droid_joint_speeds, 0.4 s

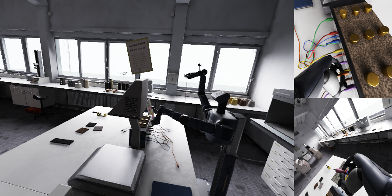R joints 159 59 -79 88 -100 107 -68, 385 -371 673, 82 43 -38, 43 -90 -10, 2, tips 18 34 106, 19 57 108, 7 44 64, -10 43 57, -22 41 52. L joints 95 -10 -94 38 -103 85 -22, 702 -70 124, 45 -46 -77, 6 -84 54, 1, tips 16 -35 105, 18 -57 108, 6 -45 63, -10 -43 56, -22 -41 51. Torso joints 720. Base. Camera 545 1231 761, 18 -95 -25, -98 -20 7

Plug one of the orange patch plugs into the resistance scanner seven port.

[0.00, 0.00, 0.00, 0.00, 0.00, 0.00, 0.00, 1.00, 0.000, 0.000, 0.000, 0.000, 0.000, 0.000, 0.000, 0.000, 0.000, 0.000, 0.000, 0.000, 0.000, 0.000, 0.000, -0.01, -0.11, 0.00, -0.25, 0.01, -0.03, -0.14, 1.00, 0.000, -0.006, -0.006, 0.000, 0.005, -0.005, 0.000, 0.000, 0.000, 0.000, 0.000, 0.000, 0.000, 0.000, 0.000, 0.000, 0.000, 0.000, 0.000]
